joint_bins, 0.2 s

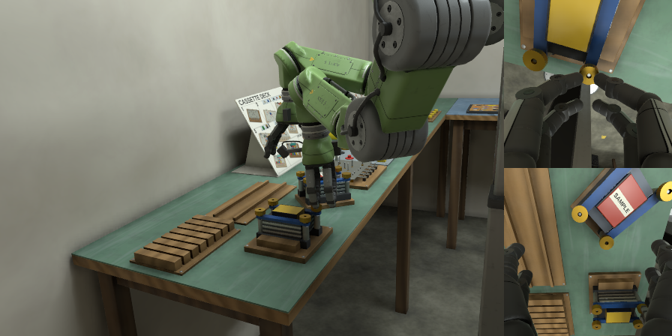R joints 0 -39 79 64 132 132 -48, 416 -197 150, 0 0 -100, -100 0 0, 126, tips 18 -80 143, 18 80 143, -18 80 143, -18 -80 143. L joints -46 -37 60 79 53 -132 -159, 268 -25 100, -9 -2 -100, 26 -97 -1, 11, tips 19 14 145, 18 -14 146, -18 -13 146, -18 14 146. Torso joints 811. Base. Camera -89 858 464, 50 -82 -28, -86 -50 -7

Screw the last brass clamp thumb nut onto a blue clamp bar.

128 128 128 128 128 128 128 255 128 128 128 128 128 128 128 128 128 128 128 128 128 128 128 128 128 128 128 46 128 129 128 128 127 128 128 127 128 128 128 128 128 128 128 128
